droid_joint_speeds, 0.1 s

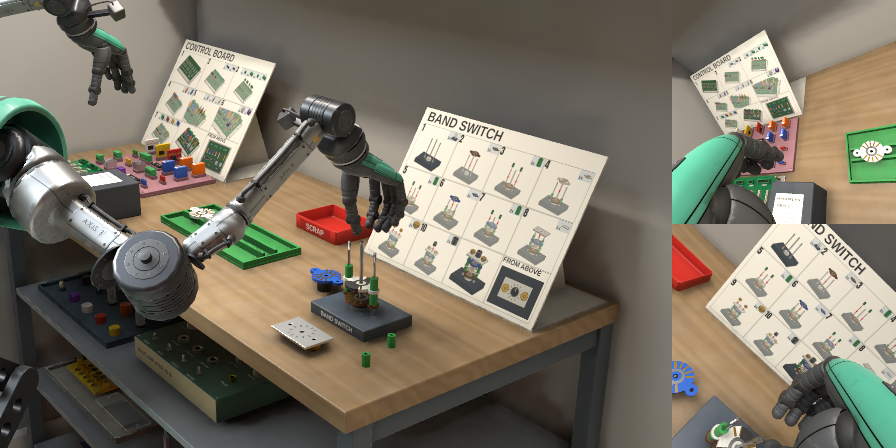R joints -28 61 75 99 71 -87 -2, 338 -649 1006, 0 1 -100, 93 -36 0, 20, tips 15 29 124, 21 63 125, 4 65 125, -12 65 122, -28 67 110. L joints 121 13 -81 90 -105 95 -105, 506 -67 1127, 0 0 -100, -100 0 0, 96, tips 15 12 123, 21 -106 124, 4 -106 125, -13 -107 122, -28 -104 102. Torso joints 210. Base. Camera -989 -1151 1525, 87 36 -34, 39 -92 1

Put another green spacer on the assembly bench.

[0.02, -0.09, 0.04, -0.14, 0.02, 0.02, -0.27, 0.82, 0.000, 0.000, 0.000, 0.000, 0.000, 0.000, 0.000, 0.000, 0.000, 0.000, 0.000, 0.000, 0.000, 0.000, 0.000, 0.00, 0.00, 0.00, 0.00, 0.00, 0.00, 0.00, 0.00, 0.000, 0.000, 0.000, 0.000, 0.000, 0.000, 0.000, 0.000, 0.000, 0.000, 0.000, 0.000, 0.000, 0.000, 0.000, 0.000, 0.000, 0.000, 0.00]
